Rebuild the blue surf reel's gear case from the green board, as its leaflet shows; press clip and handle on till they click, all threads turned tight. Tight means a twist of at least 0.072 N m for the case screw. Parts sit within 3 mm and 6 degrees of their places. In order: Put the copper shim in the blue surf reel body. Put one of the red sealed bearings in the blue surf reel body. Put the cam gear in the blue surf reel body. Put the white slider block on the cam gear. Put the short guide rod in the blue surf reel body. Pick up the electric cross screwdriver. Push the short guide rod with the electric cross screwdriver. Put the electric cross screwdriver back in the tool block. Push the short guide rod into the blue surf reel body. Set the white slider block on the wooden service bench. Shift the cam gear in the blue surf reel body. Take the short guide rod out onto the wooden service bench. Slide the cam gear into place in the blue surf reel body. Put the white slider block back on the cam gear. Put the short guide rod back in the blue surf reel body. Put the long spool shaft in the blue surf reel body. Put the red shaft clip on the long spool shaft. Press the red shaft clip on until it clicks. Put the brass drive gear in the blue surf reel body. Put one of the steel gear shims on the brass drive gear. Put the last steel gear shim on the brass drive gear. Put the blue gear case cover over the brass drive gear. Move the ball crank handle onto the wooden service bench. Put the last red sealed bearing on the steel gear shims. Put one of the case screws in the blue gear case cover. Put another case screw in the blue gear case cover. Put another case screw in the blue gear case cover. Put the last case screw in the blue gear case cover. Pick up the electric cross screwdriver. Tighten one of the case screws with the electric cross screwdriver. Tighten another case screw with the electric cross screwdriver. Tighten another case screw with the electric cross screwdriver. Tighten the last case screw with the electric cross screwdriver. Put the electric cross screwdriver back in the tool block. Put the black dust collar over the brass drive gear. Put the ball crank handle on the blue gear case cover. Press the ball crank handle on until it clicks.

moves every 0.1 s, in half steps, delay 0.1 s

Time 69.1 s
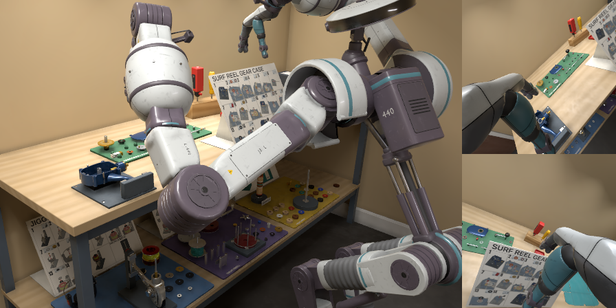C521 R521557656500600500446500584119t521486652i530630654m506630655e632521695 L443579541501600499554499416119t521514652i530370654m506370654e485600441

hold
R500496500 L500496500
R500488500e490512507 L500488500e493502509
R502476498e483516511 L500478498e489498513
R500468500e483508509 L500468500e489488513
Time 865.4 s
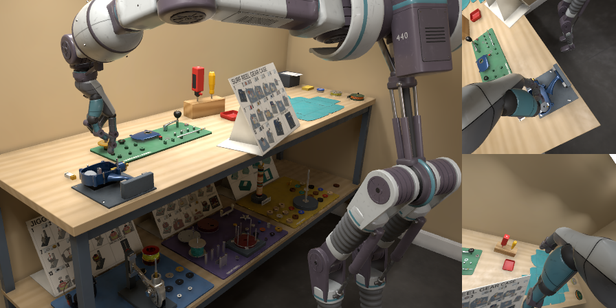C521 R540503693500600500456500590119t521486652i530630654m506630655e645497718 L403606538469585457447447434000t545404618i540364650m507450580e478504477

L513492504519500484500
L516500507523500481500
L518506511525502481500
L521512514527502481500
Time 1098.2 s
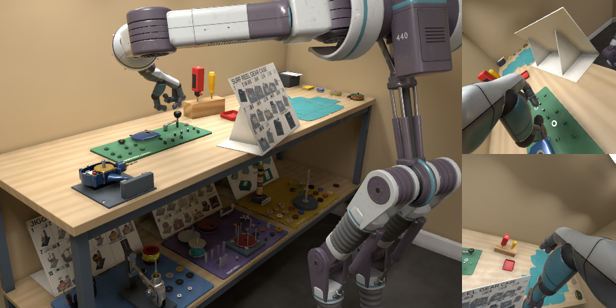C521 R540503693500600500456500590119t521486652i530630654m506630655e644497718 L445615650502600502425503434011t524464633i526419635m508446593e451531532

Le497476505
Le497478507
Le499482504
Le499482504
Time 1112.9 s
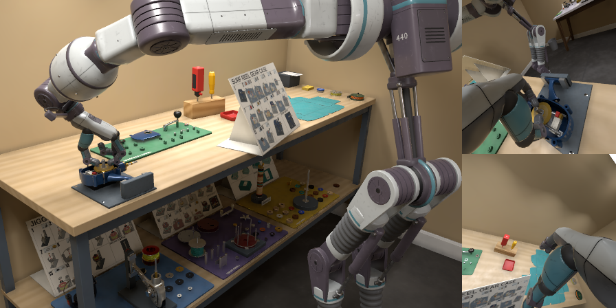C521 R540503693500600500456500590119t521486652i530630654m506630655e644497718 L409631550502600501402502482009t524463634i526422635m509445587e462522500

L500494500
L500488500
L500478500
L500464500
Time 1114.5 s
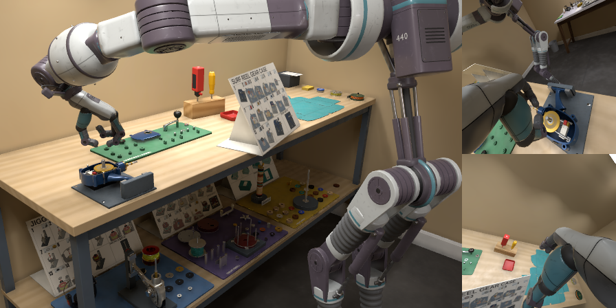C521 R540503693500600500456500590119t521486652i530630654m506630655e644497718 L409616550502600501402502482009t527461634i526419636m509446594e465521493

Lt546436468i507419481m498381536
Lt513434458i510444474m500379495
Lt486451467i510474481m501425471
Lt486475482i506496497m501485490
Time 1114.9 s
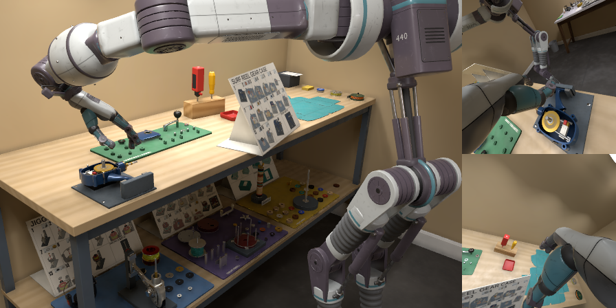C521 R540503693500600500456500590119t521486652i530630654m506630655e644497718 L409616550502600501402502482043t590398608i531332628m505338647e465521493

Lt494497499i499515514m500509507
Lt499519512i490550532m499555525
Lt488537518i488588532m500606501
Lt472551511i493596517m502613457
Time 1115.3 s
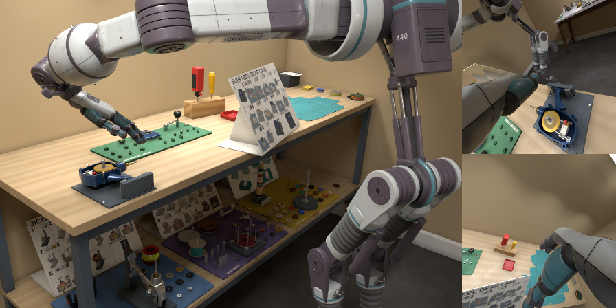C521 R540503693500600500456500590119t521486652i530630654m506630655e644497718 L409616550502600501402502482011t573383601i529355646m506349651e465521493

Lt462552497i499564502m503573444
Lt471537492i502531496
Lt484520496i501507498m501504488
Lt492506496i501504499m500501492
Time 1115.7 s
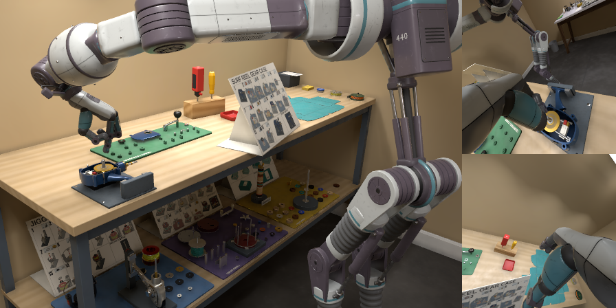C521 R540503693500600500456500590119t521486652i530630654m506630655e644497718 L409616550502600501402502482000t540437605i525433656m508445601e465521493

L500500502t497502498
L503500507t496503497i501506499
L505498515502500500500i500505499
L510500533i500503499
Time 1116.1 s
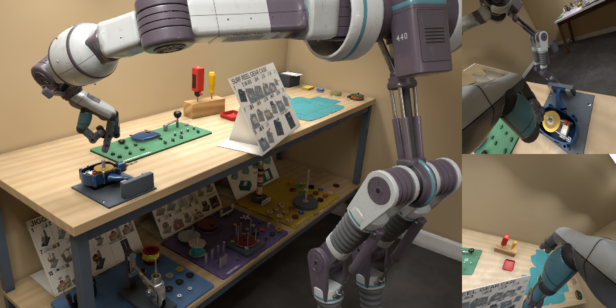C521 R540503693500600500456500590119t521486652i530630654m506630655e644497718 L409616551502600501402502482000t532444601i526437655m508446594e465521493

L518502553504500501500
L527506576i500501500
L532508592504500501500i500500501
L533508598504500501500i500501500
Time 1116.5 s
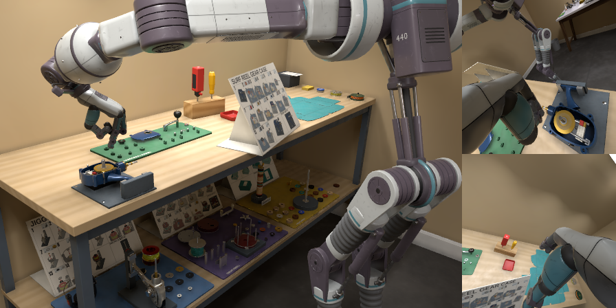C521 R540503693500600500456500590119t521486652i530630654m506630655e644497718 L413616562501600503402502482000t530445600i526440654m508446593e464521496

L533508596506500501500
L533508598506500501500
L535510597
L535510599504500501500
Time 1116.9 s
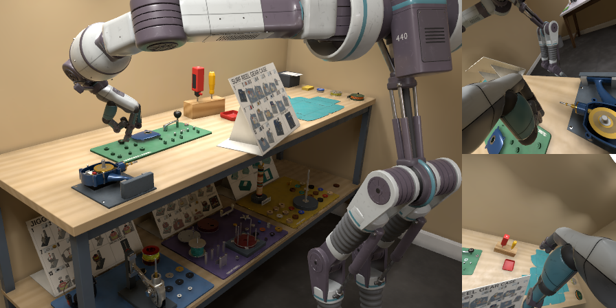C521 R540503693500600500456500590119t521486652i530630654m506630655e644497718 L421618586501600506402502482000t529446600i526441653m508446593e459522506

L535510599506500501500
L533510598506500501500
L533510598506500501500e480500555
L535510599506498501500e481498559
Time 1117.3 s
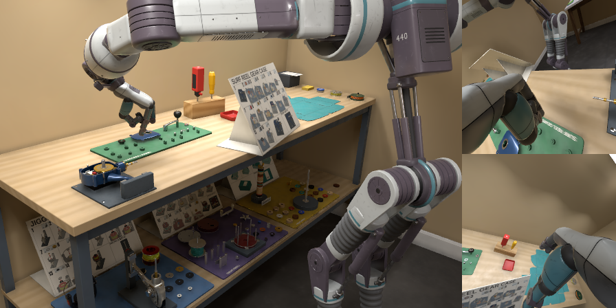C521 R540503693500600500456500590119t521486652i530630654m506630655e644497718 L429621607500600509402501482000t529446600i526441653m508446593e454523518

L534510601
L535514597504500501500
L533512598507500503500
L533510596
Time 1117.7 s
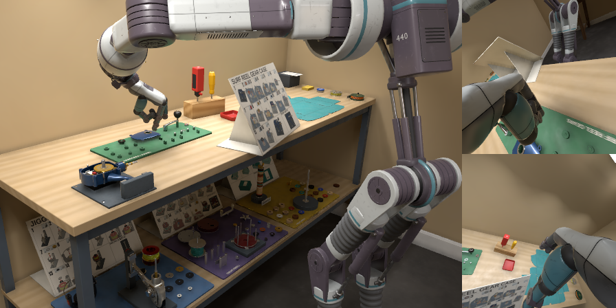C521 R540503693500600500456500590119t521486652i530630654m506630655e644497718 L435623626499599511402501482000t529446600i526441653m508446593e451523528

L535510595504500501500
L535512595506500501500
L533512596506500501500e495504570
L533512598506500501500
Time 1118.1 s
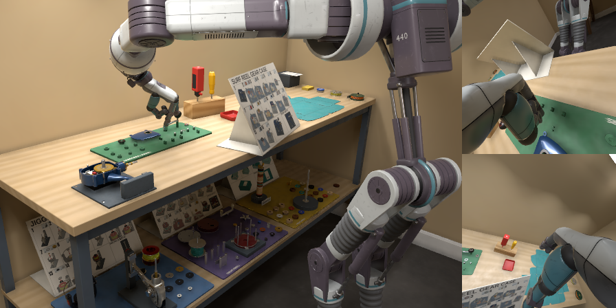C521 R540503693500600500456500590119t521486652i530630654m506630655e644497718 L443625647498599514402501481000t529446600i526441653m508446593e449525544

L535512597507500503500
L532514592
L528512584504500501500
L523512567506500501500
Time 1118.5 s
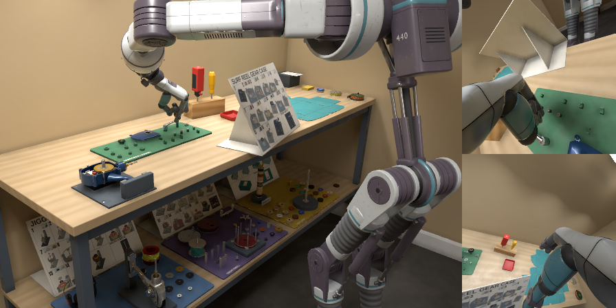C521 R540503693500600500456500590119t521486652i530630654m506630655e644497718 L450628668497599517402501482000t529446600i526441653m508446593e449527561

L517510548
L509504525504498501500
L504502509
L500502500502500502500
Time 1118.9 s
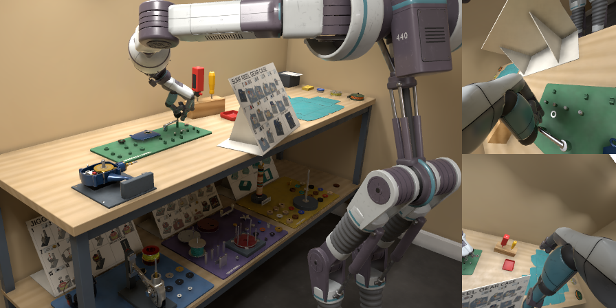C521 R540503693500600500456500590119t521486652i530630654m506630655e644497718 L454630680497598519402501481000t529446600i526441653m508446593e450530570

hold
hold
hold
hold
hold
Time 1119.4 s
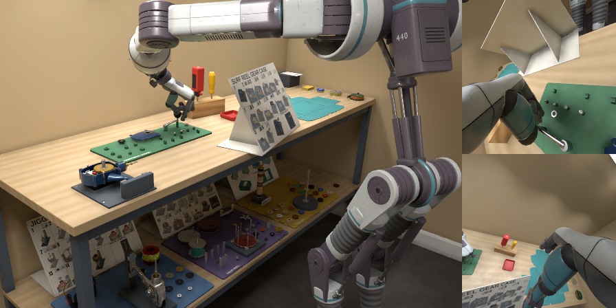C521 R540503693500600500456500590119t521486652i530630654m506630655e644497718 L454630680496598520402500481000t529446600i526441653m508446593e450530569

L501518485
L503536475500498500500
L502538481e499506496
L501526494e501502504
